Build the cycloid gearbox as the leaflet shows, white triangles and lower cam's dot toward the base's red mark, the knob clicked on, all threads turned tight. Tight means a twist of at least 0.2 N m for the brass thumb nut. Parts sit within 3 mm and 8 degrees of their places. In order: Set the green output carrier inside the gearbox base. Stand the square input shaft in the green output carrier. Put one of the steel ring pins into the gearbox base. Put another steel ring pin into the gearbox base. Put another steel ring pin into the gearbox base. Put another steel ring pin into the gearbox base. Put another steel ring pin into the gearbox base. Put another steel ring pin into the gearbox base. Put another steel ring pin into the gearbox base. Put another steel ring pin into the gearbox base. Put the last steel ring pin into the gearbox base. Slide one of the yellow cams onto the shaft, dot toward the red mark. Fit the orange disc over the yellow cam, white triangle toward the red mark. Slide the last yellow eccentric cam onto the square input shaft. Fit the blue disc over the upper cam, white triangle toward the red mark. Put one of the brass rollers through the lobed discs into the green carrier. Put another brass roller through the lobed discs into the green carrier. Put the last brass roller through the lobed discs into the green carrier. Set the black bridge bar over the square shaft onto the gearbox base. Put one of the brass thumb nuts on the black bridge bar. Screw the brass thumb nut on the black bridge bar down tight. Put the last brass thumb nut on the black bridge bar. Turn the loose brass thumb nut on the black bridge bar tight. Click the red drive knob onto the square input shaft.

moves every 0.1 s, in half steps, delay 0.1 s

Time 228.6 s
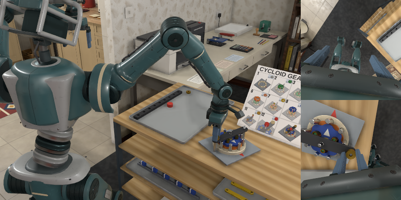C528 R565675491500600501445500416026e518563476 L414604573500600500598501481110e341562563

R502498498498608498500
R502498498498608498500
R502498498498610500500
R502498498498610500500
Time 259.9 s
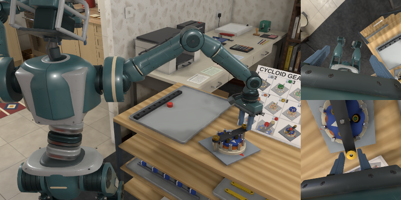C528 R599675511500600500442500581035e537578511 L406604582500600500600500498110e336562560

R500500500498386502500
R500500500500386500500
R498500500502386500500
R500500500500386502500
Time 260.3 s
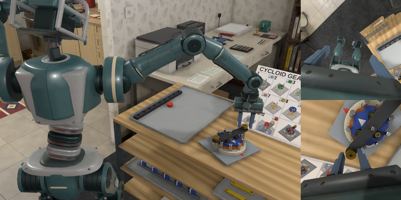C528 R599675511500600500400500507035e537578503 L406604582500600500600500498110e336562560

R500500500498386502500
R500500500500386500500
R500500500500388502500
R500500500500386502500
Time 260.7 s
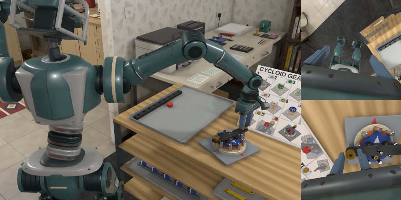C528 R599674511500600500439500420035e537580494 L406604582500600500600500498110e336562560

R500502502500386502500
R500500500500386500500e501518464
R500500500502386500500
R500500500500388502500
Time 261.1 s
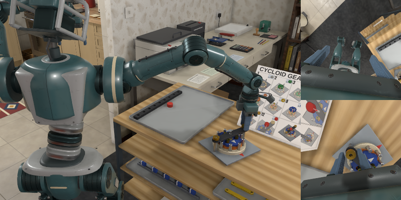C528 R599674511500600500523500403035e537584486 L406604582500600500600500498110e336562560

R500500500500386502500
R500500500500386502500
R500500500500386500500
R500500500500386500500
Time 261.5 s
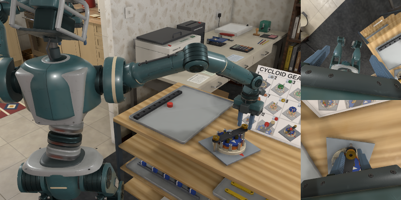C528 R599674511500600500590500455035e538588482 L406604582500600500600500498110e336562560

R500498500500386502500
R500500500500386502500
R500500500500386502500
R500500500500390502500
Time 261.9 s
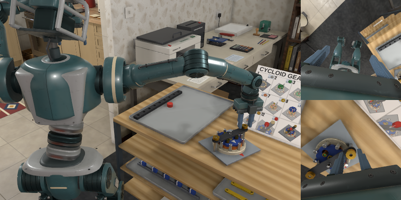C528 R599674511500600500595500530035e538590479 L406604582500600500600500498110e336562560

R500500500500412502500
R500500500500436500465
R500500500500466500500
R500500500500490500500
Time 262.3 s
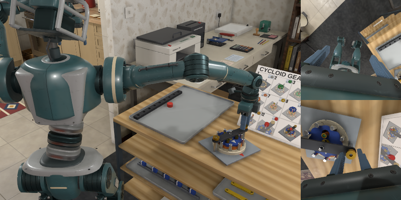C528 R599674511500600500552500585028e538593476 L406604582500600500600500498110e336562560

hold
R500500500500508500500
R500500500500548500500e500500500
R500500500500590500500
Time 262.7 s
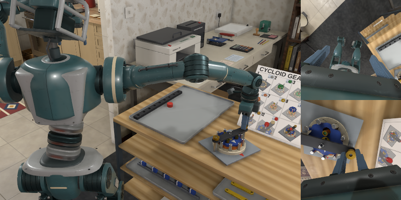C528 R599674511500600500553500585026e538593477 L406604582500600500600500498110e336562560

R500500500500606500500
R500500500500610498500
R500500500500610498500
R500500500500610498500
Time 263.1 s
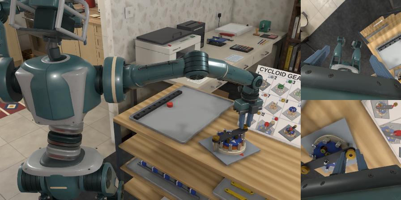C528 R599674511500600500599500515026e538590480 L406604582500600500600500498110e336562560

R500500500500610498500
R500500500500610498500
R500500498498608498500
R500500498498608500500
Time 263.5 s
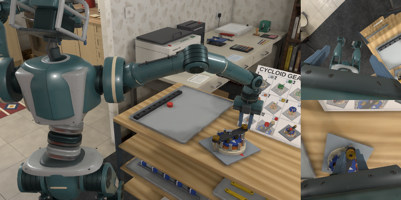C528 R599674511500600501583500444026e538587483 L406604582500600500600500498110e336562560

R500500498498610500500
R500500500498610498500e500486520
R500500500498610498500
R500500498500610498500
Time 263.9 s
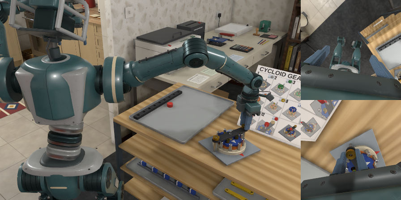C528 R599675511500600500504500400026e538582489 L406604582500600500600501498110e336562560

R500500498500610498500
R500500498498610500500
R500500500498610500500
R500500500498610500500
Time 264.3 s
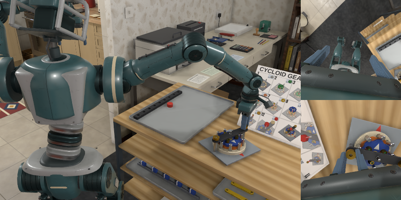C528 R599675511500600500427500431026e537579496 L406604582500600500600501498110e336562560

R500500498500610500500
R500500498500610498500
R500500498498610498500
R500498498498610500500
